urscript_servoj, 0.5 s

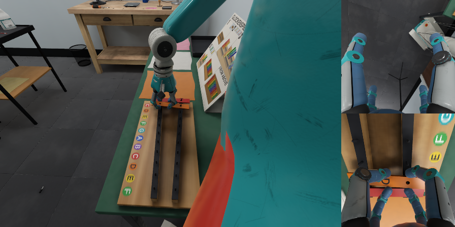R joints 41 70 -84 97 67 -49 62, 347 -424 58, 0 -1 -100, 95 -30 1, 37, tips 0 -26 121, 25 0 121, 0 25 121, -24 0 121. L joints 89 60 -59 88 -79 107 -41, 485 271 508, 0 -1 -100, 0 -100 1, 126, tips 0 73 123, 73 0 123, 0 -73 123, -73 0 123. Torso joints 647. Base. Head -60 45. Camera 117 -71 424, 35 -61 -71, -87 -50 0
servoj([0.7227, 1.2250, -1.4745, 1.6971, 1.1767, -0.8597, 1.0806]) # right
rq_move(180) # right
set_thumb([0.000, -0.026, 0.121]) # right
set_index([0.025, 0.000, 0.121]) # right
set_middle([0.000, 0.025, 0.121]) # right
set_ring([-0.024, 0.000, 0.121]) # right
servoj([1.5500, 1.0549, -1.0321, 1.5367, -1.3752, 1.8721, -0.7084]) # left
rq_move(0) # left
set_thumb([0.000, 0.073, 0.123]) # left
set_index([0.073, 0.000, 0.123]) # left
set_middle([0.000, -0.073, 0.123]) # left
set_ring([-0.073, 0.000, 0.123]) # left
set_torso([0.647])
set_base([0.000, 0.000, 0.0000])
set_head([-1.0475, 0.7838])

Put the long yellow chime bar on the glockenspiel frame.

servoj([0.7282, 1.2387, -1.4705, 1.7161, 1.1802, -0.8684, 1.0834]) # right
rq_move(177) # right
set_thumb([0.000, -0.024, 0.122]) # right
set_index([0.022, 0.000, 0.122]) # right
set_middle([0.000, 0.023, 0.121]) # right
set_ring([-0.023, 0.000, 0.122]) # right
set_base([0.000, 0.000, 0.0001])
set_head([-1.0474, 0.7825])
